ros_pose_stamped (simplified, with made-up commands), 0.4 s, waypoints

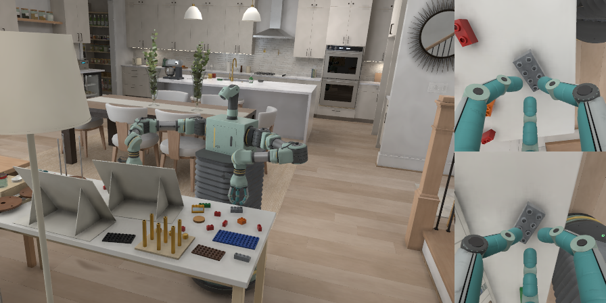R 510 -332 61, 0 0 -100, -98 20 0, 23, tips 0 -20 147, 17 9 146, -17 10 146. L 370 267 62, 0 0 -100, -83 -56 0, 23, tips 0 19 146, 17 -10 146, -17 -10 146. Base. Camera 1810 1074 833, -81 -50 -29, -54 84 5
right_pose: {position: {x: 0.5105, y: -0.3317, z: 0.0614}, orientation: {x: -0.632, y: 0.775, z: 0.000, w: 0.000}}
right_gripper: {position: 0.0231}
right_thumb: {thumb_x: 0.0000, thumb_y: -0.0199, thumb_z: 0.1467}
right_index: {index_x: 0.0169, index_y: 0.0095, index_z: 0.1463}
right_middle: {middle_x: -0.0169, middle_y: 0.0095, middle_z: 0.1463}
left_pose: {position: {x: 0.3695, y: 0.2668, z: 0.0620}, orientation: {x: 0.883, y: -0.469, z: 0.001, w: 0.000}}
left_gripper: {position: 0.0227}
left_thumb: {thumb_x: 0.0000, thumb_y: 0.0193, thumb_z: 0.1462}
left_index: {index_x: 0.0167, index_y: -0.0098, index_z: 0.1461}
left_middle: {middle_x: -0.0166, middle_y: -0.0099, middle_z: 0.1462}
base: {forward: 0.0000, left: 0.0000, turn_left: 0.000}

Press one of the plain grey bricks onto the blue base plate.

right_pose: {position: {x: 0.5105, y: -0.3317, z: 0.0615}, orientation: {x: -0.632, y: 0.775, z: 0.000, w: 0.000}}
right_gripper: {position: 0.0232}
right_thumb: {thumb_x: 0.0000, thumb_y: -0.0194, thumb_z: 0.1464}
right_index: {index_x: 0.0174, index_y: 0.0095, index_z: 0.1466}
right_middle: {middle_x: -0.0173, middle_y: 0.0096, middle_z: 0.1466}
left_pose: {position: {x: 0.3710, y: 0.2653, z: 0.0414}, orientation: {x: 0.885, y: -0.465, z: 0.001, w: 0.000}}
left_gripper: {position: 0.0238}
left_thumb: {thumb_x: 0.0000, thumb_y: 0.0196, thumb_z: 0.1463}
left_index: {index_x: 0.0173, index_y: -0.0102, index_z: 0.1462}
left_middle: {middle_x: -0.0172, middle_y: -0.0103, middle_z: 0.1462}
